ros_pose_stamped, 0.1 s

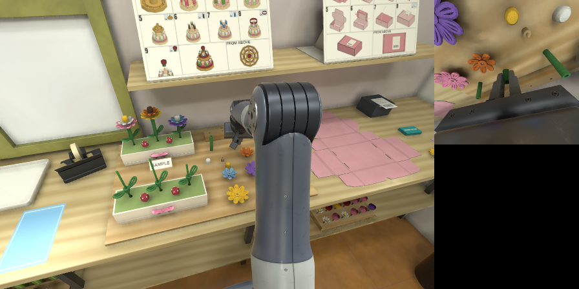R 640 -107 74, 39 -10 -92, 24 97 0, 12. Base. Head -14 41. Camera 23 132 634, 73 -18 -66, -24 -97 0
pose: {position: {x: 0.6395, y: -0.1074, z: 0.0743}, orientation: {x: 0.120, y: 0.972, z: -0.025, w: 0.201}}
gripper: {position: 0.0124}
base: {forward: 0.0000, left: 0.0000, turn_left: 0.000}
head: {pan: -0.247, tilt: 0.719}

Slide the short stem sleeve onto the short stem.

pose: {position: {x: 0.6068, y: -0.0738, z: 0.0985}, orientation: {x: 0.103, y: 0.974, z: -0.022, w: 0.202}}
gripper: {position: 0.0002}
base: {forward: -0.0001, left: 0.0002, turn_left: 0.000}
